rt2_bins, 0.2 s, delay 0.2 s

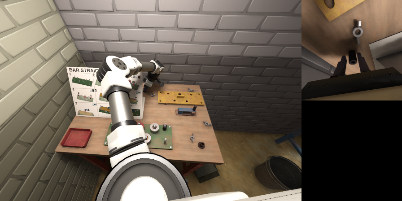R 876 -52 30, 16 35 -92, -92 40 -1, 33. Base. Camera 246 -11 629, 65 -8 -76, -13 -99 0

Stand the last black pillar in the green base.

0 128 127 131 128 128 128 254 128 128 128
